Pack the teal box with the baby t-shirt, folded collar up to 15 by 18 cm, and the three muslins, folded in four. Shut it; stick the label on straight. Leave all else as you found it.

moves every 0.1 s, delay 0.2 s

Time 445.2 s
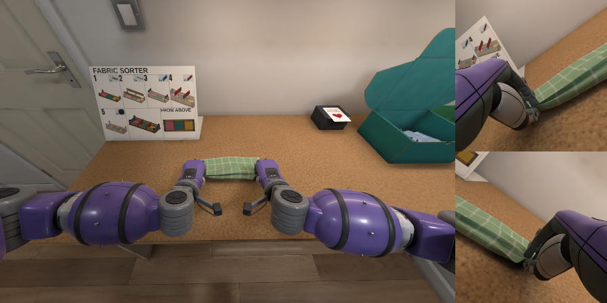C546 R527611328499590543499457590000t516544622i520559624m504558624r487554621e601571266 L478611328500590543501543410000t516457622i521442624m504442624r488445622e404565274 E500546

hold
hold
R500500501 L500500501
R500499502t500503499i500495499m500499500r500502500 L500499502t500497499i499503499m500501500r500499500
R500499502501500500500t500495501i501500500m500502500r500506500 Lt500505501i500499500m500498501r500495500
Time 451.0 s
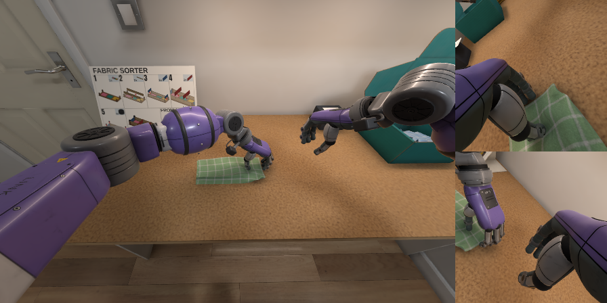C546 R561575331499600501466499594031t515523624i521570625m504570625r487571621e621538253 L527612340501600500400501494042t516482624i521425625m504424625r487424622e444552299 E500546

Lt499499500
hold
L500503499500500500500
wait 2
L499503500
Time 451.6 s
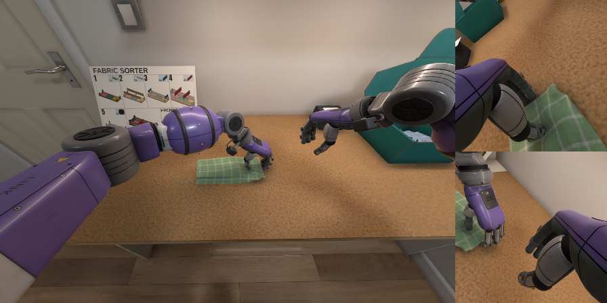C546 R561575331499600501466499594031t515523624i521570625m504570625r487571621e621538253 L528612340500600500400500494043t515482624i521425625m504424625r487424622e444552299 E500546

L497503500
L496503500t500499501
L496503500t500499501i500502500m500502500r500501500
L497503500t500497500i500503500r500506500
L497503500t501492498i500506499m500504499r500507500
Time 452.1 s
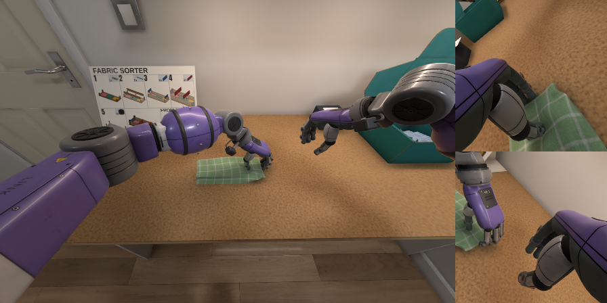C546 R561575331499600501466499594031t515524624i521570625m504570625r487571621e621538253 L527612340500600500400500494040t515480624i521425625m504424625r487424622e444552299 E500546

L497503500t500499500i500501500m500501500r500503500
L497503500t500495500i500502500m500501500r500503500
Lt501490498i500504499m500502499
L498503500t501487497i500507498m500504499
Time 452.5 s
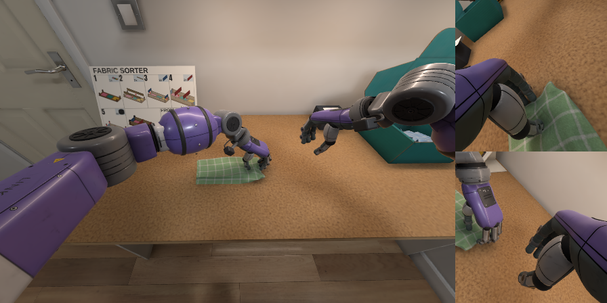C546 R561575331499600501466499594031t515524624i521570625m504570625r487571621e621538253 L526612340500600500400500494032t515476624i521429625m504427625r488430622e443552299 E500546

L498503500i500506499m500504499r500502500
L498502500i500504500m500503500r500502500
L498501499t500496499i500503500m500503500r500503500
L497501499t500497500i500504500m500503500
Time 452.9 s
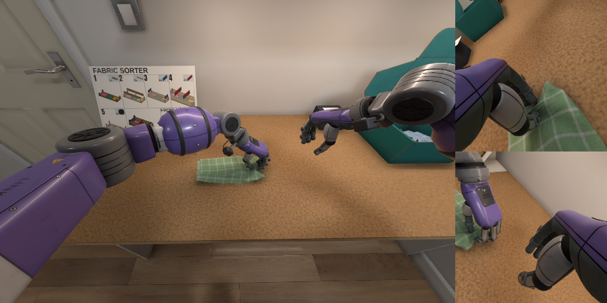C546 R561575331499600501466499594031t515524624i521570625m504570625r487571621e621538253 L525613340501600500400501494016t516464621i521435624m504430624r488433622e442553298 E500546

L497501500t500497500i500504499m500503500r500503500
L497501500t500497500i500504499m500503500
Lt500499500r500503500
Lt500503501i500500501
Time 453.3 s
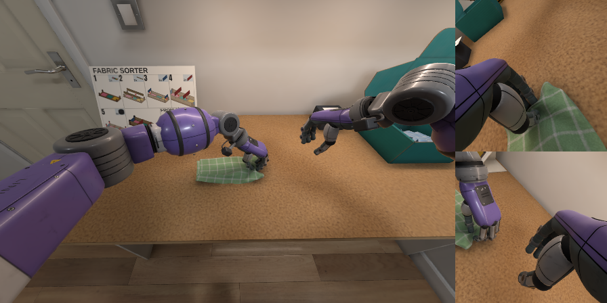C546 R561575331499600501466499594031t515523624i521570625m504570625r487571621e621538253 L524613340501600500400501494009t516460621i521438624m504434624r488436622e441553298 E500546

Lt499505502i500499501m500501501r500502500
Lt499506502i500498501
Lr500501500
Lr500502500
